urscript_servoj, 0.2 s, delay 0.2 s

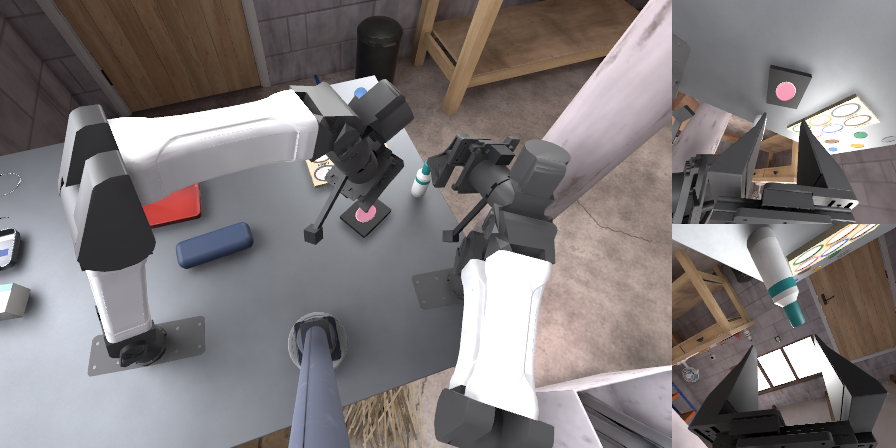R joints -28 -85 166 26 58 6, 266 -304 117, 96 8 -26, -1 97 26, 75. L joints 69 25 79 51 96 14, 224 -115 102, 24 -35 -91, 81 58 -1, 45. Camera -96 -12 627, 47 -9 -88, -19 -98 0
servoj([-0.4919, -1.4844, 2.9030, 0.4578, 1.0184, 0.1042]) # right
rq_move(0) # right
servoj([1.2083, 0.4355, 1.3833, 0.8972, 1.6684, 0.2416]) # left
rq_move(103) # left

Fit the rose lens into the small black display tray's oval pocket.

halt
